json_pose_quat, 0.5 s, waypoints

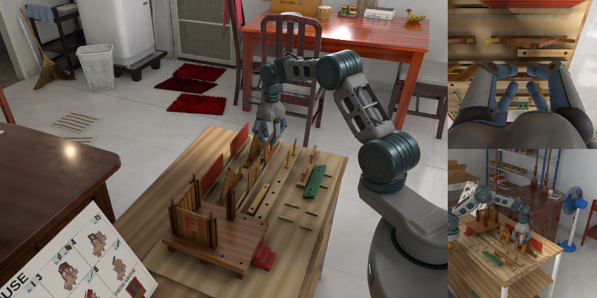R 568 -388 121, -1 0 -100, -75 -66 0, 32, tips 0 -26 157, 26 0 157, 0 25 158, -26 0 157. Base. Camera 290 747 870, 31 -76 -57, -93 -37 -2
{"arm": {"position": [0.568, -0.388, 0.121], "rotation": [0.000, -0.911, 0.413, 0.003], "gripper": 0.032, "thumb": [0.000, -0.026, 0.157], "index": [0.026, 0.000, 0.157], "middle": [0.000, 0.025, 0.158], "ring": [-0.026, 0.000, 0.157]}, "base": [0.000, 0.000, 0.000]}

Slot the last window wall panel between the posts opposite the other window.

{"arm": {"position": [0.563, -0.387, 0.115], "rotation": [0.000, -0.911, 0.413, 0.002], "gripper": 0.033, "thumb": [0.000, -0.026, 0.158], "middle": [0.000, 0.026, 0.158], "ring": [-0.026, 0.000, 0.158]}}
